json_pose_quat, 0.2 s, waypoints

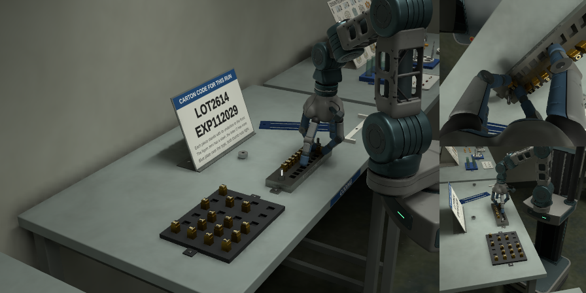R 296 -191 939, 4 -4 -100, 77 -63 6, 14, tips 0 -16 156, 97 0 156, 0 16 158, -97 0 156. Base. Camera 706 1186 1604, -9 -90 -42, -99 11 -3
{"arm": {"position": [0.296, -0.191, 0.939], "rotation": [0.027, 0.904, 0.427, 0.011], "gripper": 0.014, "thumb": [0.000, -0.016, 0.156], "index": [0.097, 0.000, 0.156], "middle": [0.000, 0.016, 0.158], "ring": [-0.097, 0.000, 0.156]}, "base": [0.000, 0.000, 0.000]}

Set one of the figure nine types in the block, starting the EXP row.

{"arm": {"position": [0.297, -0.191, 0.951], "rotation": [0.031, 0.903, 0.428, 0.011], "gripper": 0.017, "thumb": [0.000, -0.018, 0.156], "index": [0.098, 0.000, 0.156], "middle": [0.000, 0.018, 0.157], "ring": [-0.098, 0.000, 0.155]}}
